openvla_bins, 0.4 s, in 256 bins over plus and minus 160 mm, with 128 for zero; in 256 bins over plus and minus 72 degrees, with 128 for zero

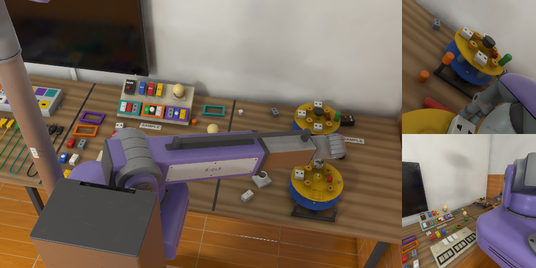R 423 97 1582, -1 70 72, 29 -69 67, 25, tips 15 25 122, 24 64 123, 6 66 123, -8 28 65, -17 31 57. Base. Camera 1312, 0 -69 -72

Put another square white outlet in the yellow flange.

129 128 128 128 128 128 30 128 123 129 129 131 128 128 131 129 128 128 128 128 128 128 128 128 128
